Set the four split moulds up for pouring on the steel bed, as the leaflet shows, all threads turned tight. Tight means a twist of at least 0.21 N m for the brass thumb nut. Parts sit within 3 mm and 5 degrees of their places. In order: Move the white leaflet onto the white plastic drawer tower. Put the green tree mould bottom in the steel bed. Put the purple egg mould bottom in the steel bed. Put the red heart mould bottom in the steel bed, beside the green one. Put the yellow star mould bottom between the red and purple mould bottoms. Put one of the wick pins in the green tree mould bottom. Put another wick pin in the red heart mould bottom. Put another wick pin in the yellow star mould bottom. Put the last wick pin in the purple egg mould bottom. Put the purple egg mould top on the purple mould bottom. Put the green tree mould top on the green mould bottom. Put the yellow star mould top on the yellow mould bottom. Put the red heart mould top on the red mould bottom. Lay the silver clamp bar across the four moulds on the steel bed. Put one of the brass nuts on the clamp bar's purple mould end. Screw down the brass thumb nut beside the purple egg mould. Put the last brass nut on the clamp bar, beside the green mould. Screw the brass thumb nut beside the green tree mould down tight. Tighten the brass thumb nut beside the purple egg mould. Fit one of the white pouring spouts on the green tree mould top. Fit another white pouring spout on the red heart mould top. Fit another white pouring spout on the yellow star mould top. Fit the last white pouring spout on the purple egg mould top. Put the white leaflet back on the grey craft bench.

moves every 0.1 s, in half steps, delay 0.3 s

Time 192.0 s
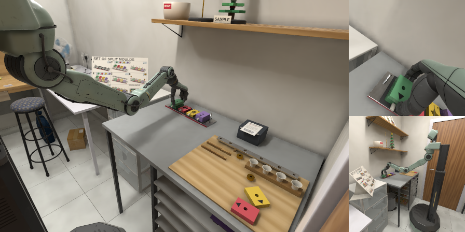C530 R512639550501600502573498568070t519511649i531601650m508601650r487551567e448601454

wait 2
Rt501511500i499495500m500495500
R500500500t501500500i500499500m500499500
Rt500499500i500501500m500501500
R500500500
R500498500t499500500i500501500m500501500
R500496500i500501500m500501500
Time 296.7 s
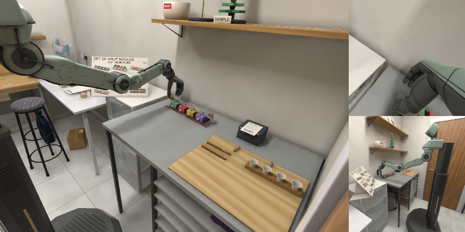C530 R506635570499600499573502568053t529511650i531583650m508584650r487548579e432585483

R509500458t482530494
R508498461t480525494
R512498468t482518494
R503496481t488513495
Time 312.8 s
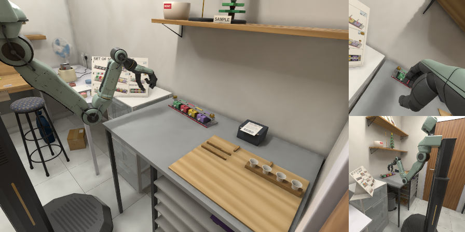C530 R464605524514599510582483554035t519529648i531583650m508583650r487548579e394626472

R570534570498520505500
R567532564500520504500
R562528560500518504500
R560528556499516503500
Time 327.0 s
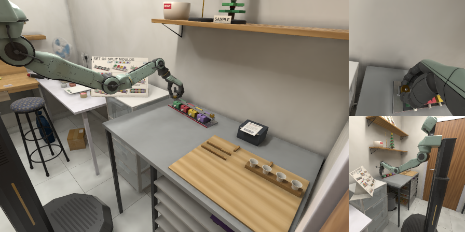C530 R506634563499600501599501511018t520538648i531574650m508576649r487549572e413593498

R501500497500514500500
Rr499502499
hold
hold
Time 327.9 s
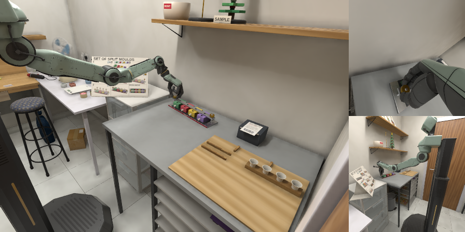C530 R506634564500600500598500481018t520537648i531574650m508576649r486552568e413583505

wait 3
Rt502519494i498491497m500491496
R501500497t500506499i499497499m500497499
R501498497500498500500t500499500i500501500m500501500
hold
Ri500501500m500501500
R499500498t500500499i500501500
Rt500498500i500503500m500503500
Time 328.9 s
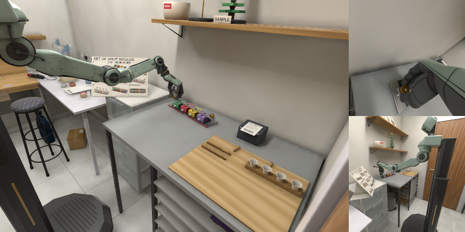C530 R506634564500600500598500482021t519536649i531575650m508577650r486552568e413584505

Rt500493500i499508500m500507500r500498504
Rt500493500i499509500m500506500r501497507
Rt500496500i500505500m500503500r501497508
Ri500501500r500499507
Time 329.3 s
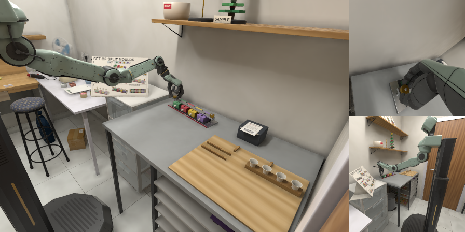C530 R506634563500600500598500482026t520534648i531578650m508579650r486552568e413584505

Ri500498500
Rr500500503
Ri500499500
R500498500498494501500
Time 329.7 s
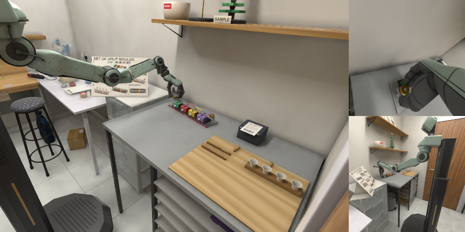C530 R506634563500600500598500482037t520528649i531585650m508584650r486548577e413584505

R500496500498474501500
R500496500500452500500
R499498498503438501500
R501498497503432501500
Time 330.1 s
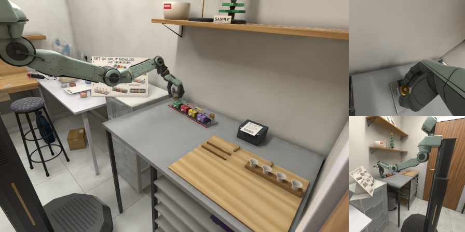C530 R506634563500600499599500486036t520528649i531583650m508584650r487548579e413584505

R502498499500432500500
R502500499500434500500
R500500500503434501500
R500500500503434501500
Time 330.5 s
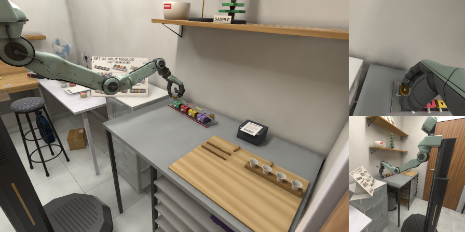C530 R506633563500600499595500533036t520528649i531583650m508584650r487548579e414593497

R502498499503434501500
R502498499503438501500
R500498500503446501500
R499498498501462502500
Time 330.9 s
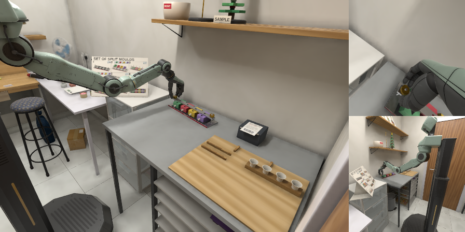C530 R506634563501600499567501574036t520528649i531583650m508584650r487548579e418593491

R499500498501478502500
R500502500501490502500
R500504500
hold
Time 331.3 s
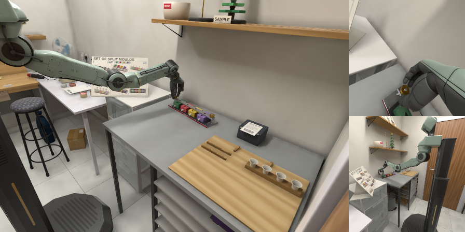C530 R506633563500600499537501593036t520528649i531583650m508584650r487548579e425584489

R500502500
hold
hold
hold
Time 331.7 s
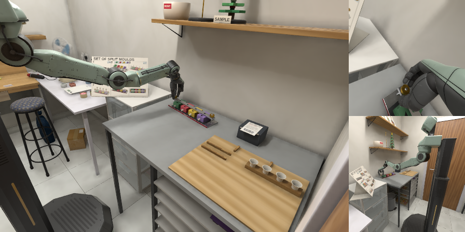C530 R506634563500600499535501594036t520528649i531583650m508584650r487548579e427582489

hold
R498500501
hold
R499500503
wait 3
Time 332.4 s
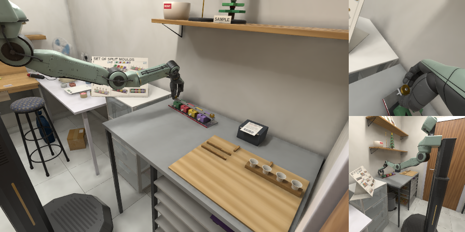C530 R506634563500600499535501594036t520528649i531583650m508584650r487548579e427582489

Rt500503500i500497500m500497500
R501500502500502500500t500505500i500495500m500495500
Ri500495500m500495500
R501498502500504500500t500504500i500495500m500495500
R500498500502516499500t499500500i500495500m500495500
R500500500502528499500t500499500i500495500m500495500
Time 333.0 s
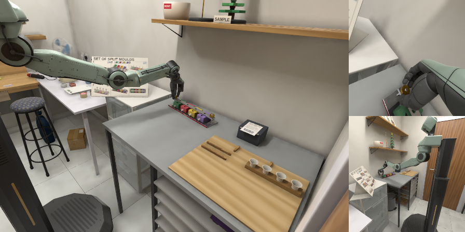C530 R506634564500600499536501593029t520532649i531580650m508580650r487548579e427582489

R500500500500544500500t500499500i500494500m500495500
R500500500498556501500t501505499i500498499m500498499
R498502501497560499500t502517496i499494498m500495497r500500498
R499502498499562498500t503526492i498491496m499489495r500500496
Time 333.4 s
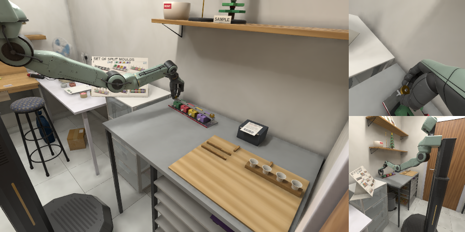C530 R506634564500600500550500587024t519531649i531575650m508575650r487548579e424586489

R499500498499562498500t503527491i498489496m499487494
R500500500497562499500i498488496m499485494r500500496
R500500500498562501500t502525492r500500497
R500498500498562501500r500500497
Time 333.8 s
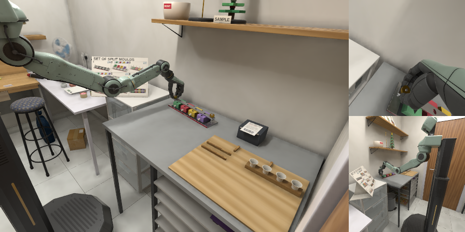C530 R506634564500600501583500555019t520536648i531573649m508575650r487548577e417594492

R499500498497560499500r500501497
R499500498497558499500
R497498499498544501500r500501497
R497498499498528501500
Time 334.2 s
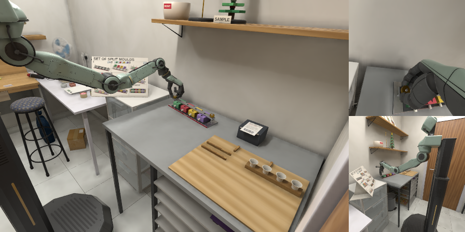C530 R506634564499600500599501511018t520536648i531572649m508575650r487548573e413592499

R497498499500514500500t501525492r500501497
hold
hold
Rt501519494i498491497m500489495r500501500
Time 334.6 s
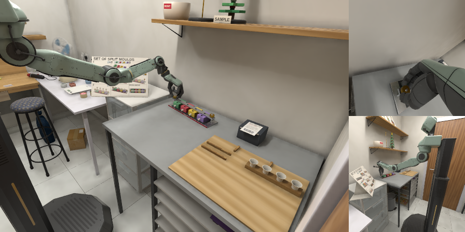C530 R506634564500600500598500482018t520536648i531572650m508575650r487550569e414583505

Rt500507498i499497499m500496498
Rt500499500i500501500m499500500r500500501
Rm499500500
Rt500499500m500501500r500499500
Ri500500499
Rt500497500i500502500m500502500
Rt500493500i500509500m500507499r500499503
R500500500i499510500r500499506
Rt500497500i499507500m501504500r500498507
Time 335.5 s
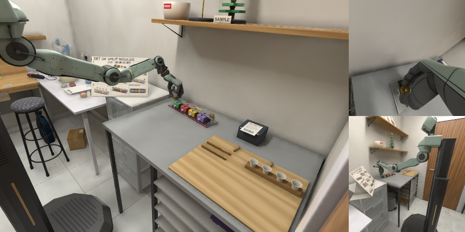C530 R506634564500600500598500482023t520534648i531575650m507578650r487550568e414583506

Ri500502500r500499507
Ri500499500r500500505
R500498500500496500500r500500504
R500496500500476500500r500500502
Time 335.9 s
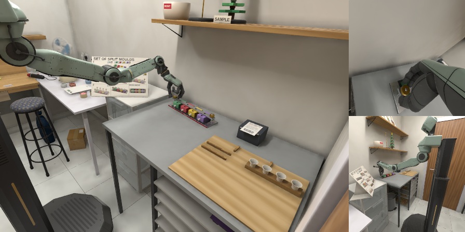C530 R506634564500600500598500482037t520528648i531585650m508584650r487549574e414583506

R499496498500454500500
R499498498500440500500
R502498499500432500500
R500500500500430500500
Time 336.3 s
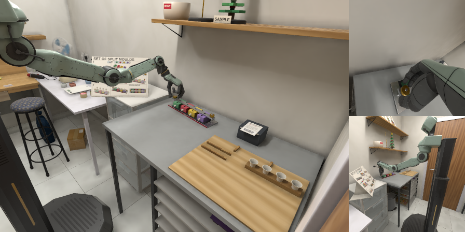C530 R506634564500600500599500489036t520528648i531584650m508584650r487548579e413585504

R500500500503432501500
R500500500503434501500
R502498499503434501500
R502498499503434501500
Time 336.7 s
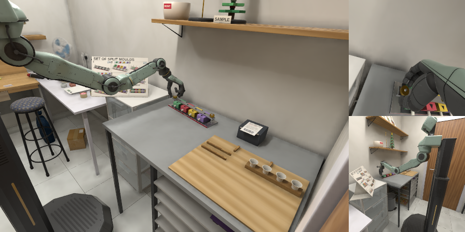C530 R506633564500600499593500537036t520528648i531584650m508584650r487548579e414594496

R502498499503438501500
R499500498501446502500
R499500498501460502500
R500500500503476501500
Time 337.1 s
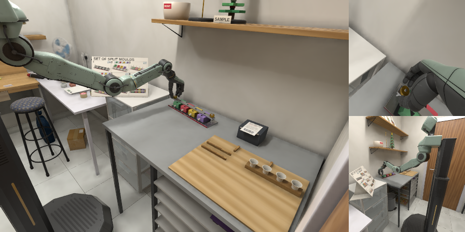C530 R506633564500600499563500577036t520528648i531584650m508584650r487548579e420591491

R500502500503488501500
R500504500
hold
hold
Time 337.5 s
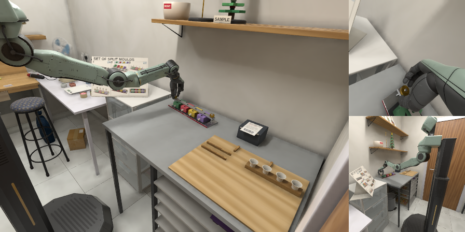C530 R506634564500600500536500593036t520528648i531584650m508584650r487548579e426582489

hold
R499500498t500502500i500498500m500497499
R499500498500502500500t500504500i500496500m500494499
R499500498500504500500i500496500m500495500
R500500500500506500500t499503500i500496500m500496500
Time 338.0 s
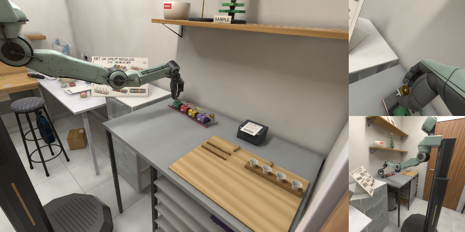C530 R506634564500600500535500594036t520528648i531584650m508584650r487548579e427581489

R500498500500514500500t499503500i500496500m500496500
R498500501498528501500t500503500i500496500m500495500
R498502501498544501500t500503500i500496500m500499500
R500500500499556498500t500504500i500501500m500501500
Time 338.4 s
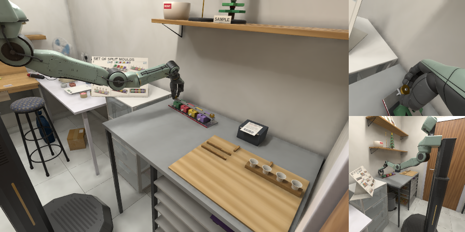C530 R506634563500600500537500593028t520532648i531579650m508578650r487548579e426583489

R499500498499560498500t501508498i499496499m500495498r500500499
R500500500500562500500t503518495i498491497m499490496r500500497
R499500503500562500500t504526491i498486495m499486494r500500496
R499500503497562499500m499488495
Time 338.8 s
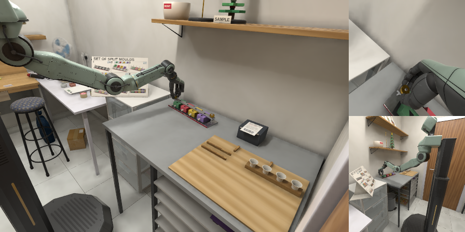C530 R506634563500600500564500577023t519534649i531577650m508577650r487548579e420591490

R499500503497562499500t504526491i498486495m500488495r500500497
R499498503497562499500i498486496r500500497
R499498503497562499500r500500497
R499498503497558499500m499488496r500501497
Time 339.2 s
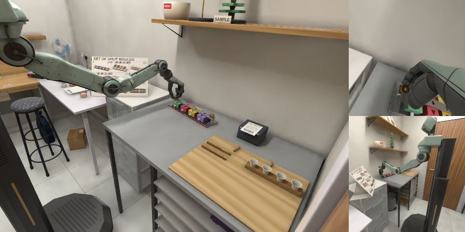C530 R506634563499600501592501540019t518536648i531575649m508574649r487548576e415595495

R499498503499544498500r500501497
R500498500500528500500
R500498500498514501500t505526491r500501497
Rt505523493i498487496m499490496
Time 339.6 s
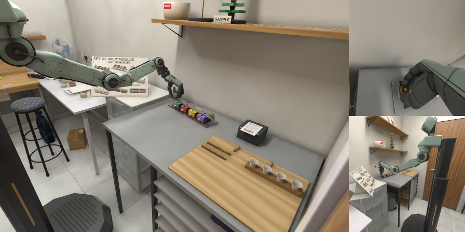C530 R506634563500600500600500495019t518537648i531575650m509574649r487548572e413588502

Rt504518495i498490497m500493497r500501498
Rr500502499
Rt503514497i499492498m500494498r500501499
Rt501505499i500497499m499498499r500499500
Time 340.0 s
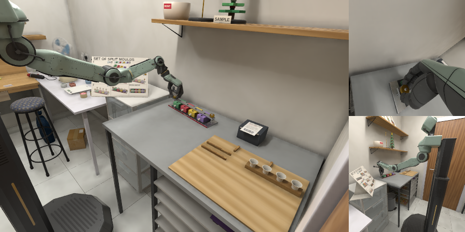C530 R506634563500600500598500481019t519536648i531575650m508574650r487550569e414583505

Rt500500499i501500500m499500500r500499501
Rt500500499i500501500m500501500r500499501
Rt500500499
Rt500499500i499501500m500501500
Rt500498500i500503499m500503499
Rt500494500i500507499m500509499r500499503
Ri500506500m500508500r500499507
